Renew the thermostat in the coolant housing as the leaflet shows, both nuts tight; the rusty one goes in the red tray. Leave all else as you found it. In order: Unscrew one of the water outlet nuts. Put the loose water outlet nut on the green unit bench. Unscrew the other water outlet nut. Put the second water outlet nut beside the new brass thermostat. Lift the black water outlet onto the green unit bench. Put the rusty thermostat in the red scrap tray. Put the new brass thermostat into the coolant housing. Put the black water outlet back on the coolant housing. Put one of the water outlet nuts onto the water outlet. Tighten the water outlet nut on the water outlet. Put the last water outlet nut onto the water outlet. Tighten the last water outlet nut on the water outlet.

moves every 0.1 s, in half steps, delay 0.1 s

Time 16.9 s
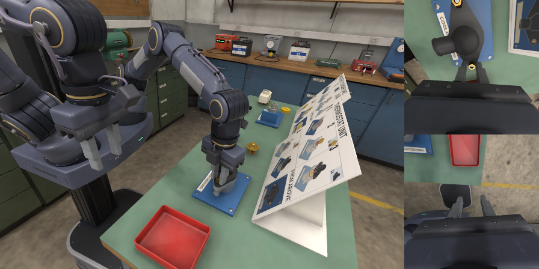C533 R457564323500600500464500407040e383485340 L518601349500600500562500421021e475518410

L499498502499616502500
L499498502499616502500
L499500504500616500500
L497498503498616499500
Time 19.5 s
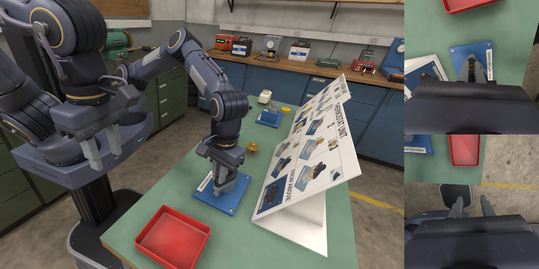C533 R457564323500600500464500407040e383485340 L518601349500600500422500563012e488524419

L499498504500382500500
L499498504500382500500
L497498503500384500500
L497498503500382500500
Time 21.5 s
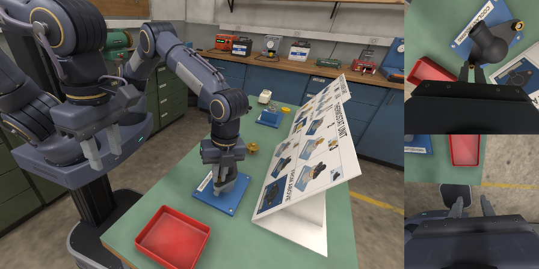C533 R457564323500600500464500407040e383485340 L518601349500600500598500520012e470518406

hold
hold
L499498502500508500500
L499500502500544500500
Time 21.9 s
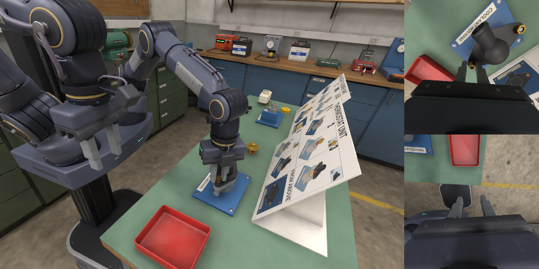C533 R457564323500600500464500407040e383485340 L518601349500600500597500525021e469518406

L499500502500586500500
L500498504500606500500
L500498504500612500500
L499498504500612500500
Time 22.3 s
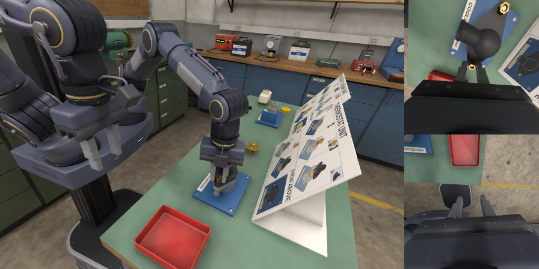C533 R457564323500600500464500407040e383485340 L518601349500600500597500475021e472518407

L499498502500610500500
L499498502500612500500
L499500502499612502500
L499500504499612502500
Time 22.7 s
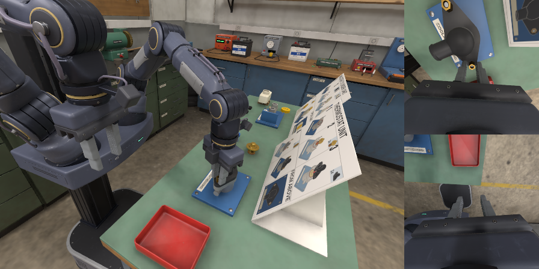C533 R457564323500600500464500407040e383485340 L518601349500600500549500413021e476518410

L499498504500610500500
L499498502498610499500
L499498502500612500500
L499498502500610500500
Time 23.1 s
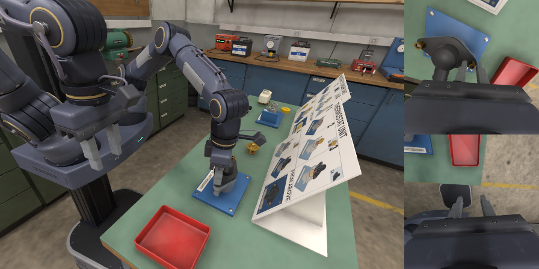C533 R457564323500600500464500407040e383485340 L518601349500600500470500404021e479519413

L497498501500610500500
L499500504500612500500e522512515
L499500504500612500500
L499498502500612500500
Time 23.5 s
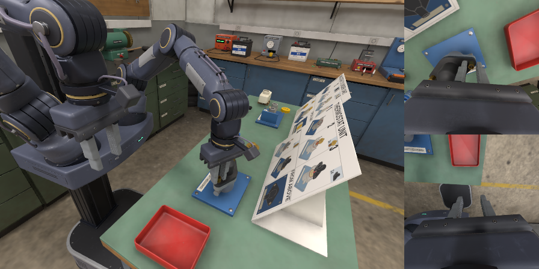C533 R457564323500600500464500407040e383485340 L518601349500600500411500454021e483521416

L499498502500612500500
L499500504500614500500
L499500504498612499500
L499498502498612499500
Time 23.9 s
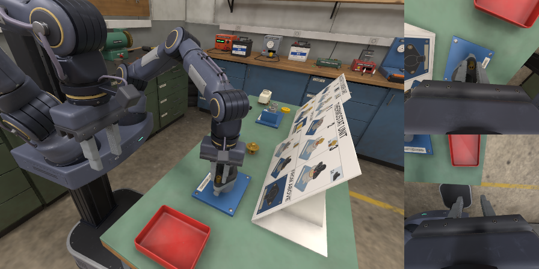C533 R457564323500600500464500407040e383485340 L518601349500600500406499533021e487524418

L499498502500612500500
L499500502500610500500
L499500504500610500500
L499498504500612500500
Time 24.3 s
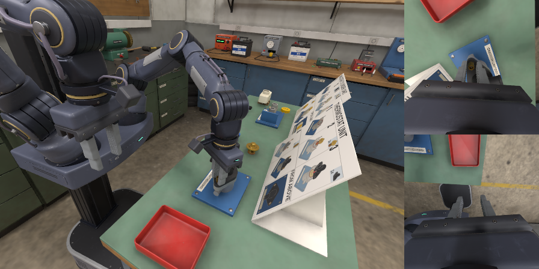C533 R457564323500600500464500407040e383485340 L518601349500600500458500591021e489526420

L497498501500606500500
L499498502498566499500
hold
hold
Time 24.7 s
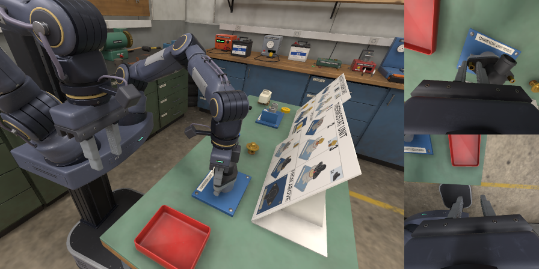C533 R457564323500600500464500407040e383485340 L518601349500600500525500597021e491528421

L499498502500500500479
hold
hold
hold
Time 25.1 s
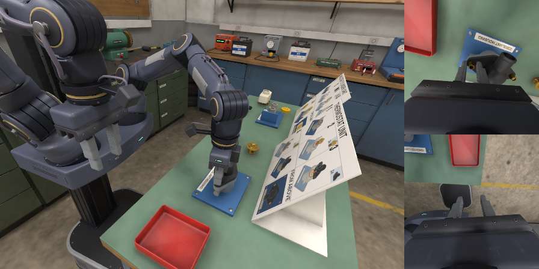C533 R457564323500600500464500407040e383485340 L518601349500600500527500596021e491528421

hold
hold
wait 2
L497498503500456500500e501502498
L497498503500410500500
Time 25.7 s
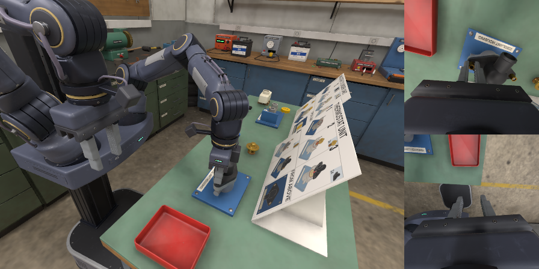C533 R457564323500600500464500407040e383485340 L518601349500600500524500597012e491528421

L497498503500390500500
L497498503500388500500
L499498504500388500500
L499498504500390500500
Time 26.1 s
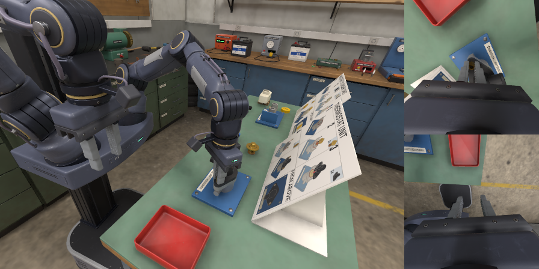C533 R457564323500600500464500407040e383485340 L518601349500600500449500586012e489526420

L497498503500388500500
L497496503500390500500
L497496503500390500500
L497496503500386500500
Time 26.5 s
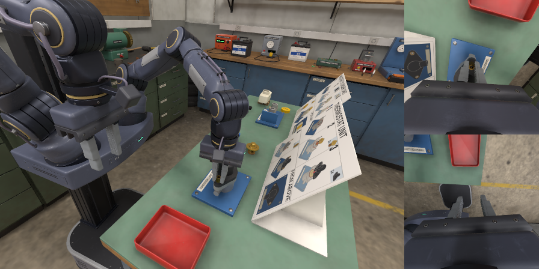C533 R457564323500600500464500407040e383485340 L518601349500600500403500523012e486523418

L497496503500388500500
L497496503500388500500
L497496503500386500500
L497496503500388500500
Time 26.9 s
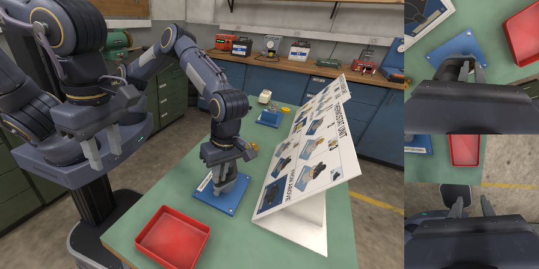C533 R457564323500600500464500407040e383485340 L518601349500600500416500445012e483521416

L497496503500388500500e490498492
L497496503500388500500
L497496503500388500500
L497494503500388500500
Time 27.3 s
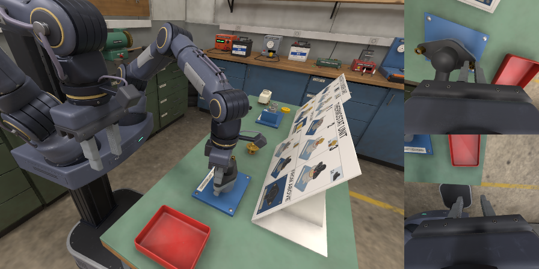C533 R457564323500600500464500407040e383485340 L518601349500600500482500402012e480520414

L497494503500390500500
L497494503500390500500
L497494503500388500500
L497494503500388500500
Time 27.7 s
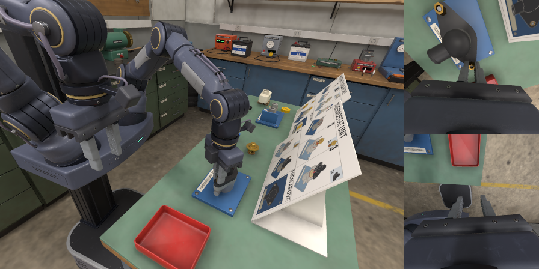C533 R457564323500600500464500407040e383485340 L518601349500600500558500418012e476519411

L497494503500388500500
L497494503500390500500
L497494503500388500500
L497494503500394500500
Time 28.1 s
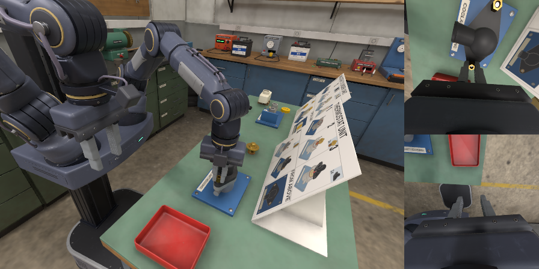C533 R457564323500600500464500407040e383485340 L518601349500600500599500485012e472518408

L497494503500434500500
L497496503500476500500
L499498504500496500500
hold
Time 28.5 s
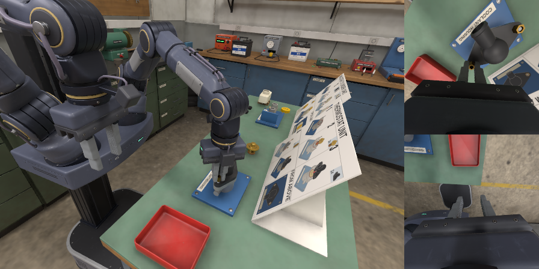C533 R457564323500600500464500407040e383485340 L518600349500600500597500525012e470518406

L499496504
L499480504
L499462504
L499452504
L500450506500506500500
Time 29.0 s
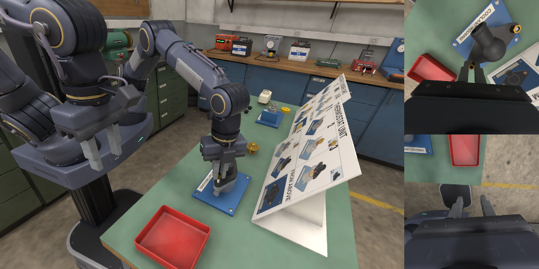C533 R457564323500600500464500407040e383485340 L518597349500600500597500525012e469516407

L505450532500538500500
L511456565500574500500
L518472597500594500500
L519488615500598500500
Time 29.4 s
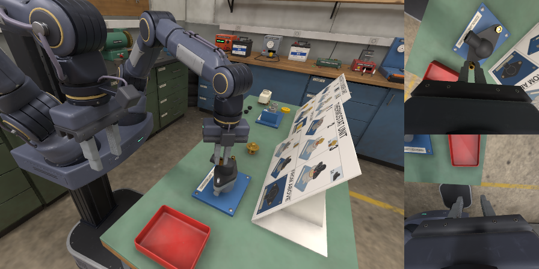C533 R457564323500600500464500407040e383485340 L519587355500600500600500498012e469510413

L518500623500598500500
L520504624500598500500
L520512619502600501500
L520520613502602501500
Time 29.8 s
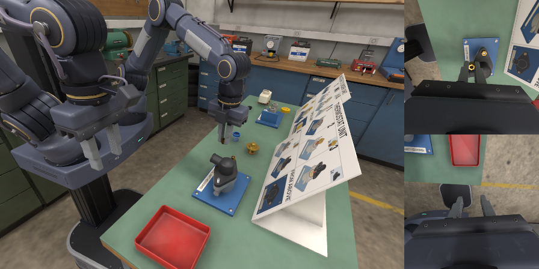C533 R457564323500600500464500407040e383485340 L524586379500600500575499434012e473500433

L516540596500604500500
L512562578500606500500
L507588552502606501500e547530538
L503604531502604501500e555544519
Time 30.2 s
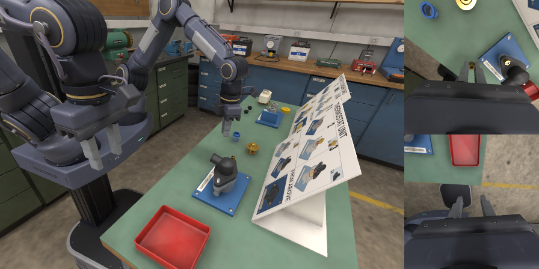C533 R457564324500600500464500407040e383485340 L527595400500600500511500401012e478498448

L501604513500592500500
L499590504498574499500
L497566501498544499500
L497540501
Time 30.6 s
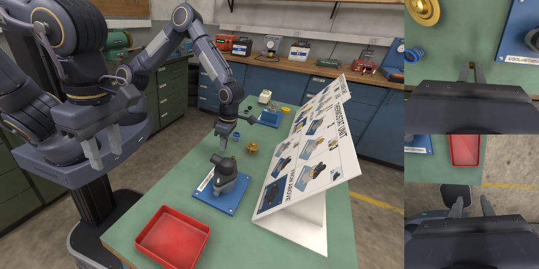C533 R457564324500600500464500407040e383485340 L528613403499600500453500412012e488508450

L499518502
hold
L499500502
hold
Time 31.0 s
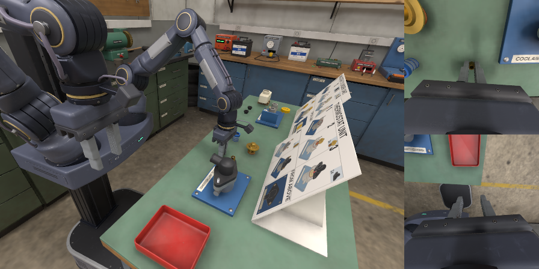C533 R457564324500600500464500407040e383485340 L528621403500600500442500418012e490511449

L497500501500500500510
hold
hold
hold
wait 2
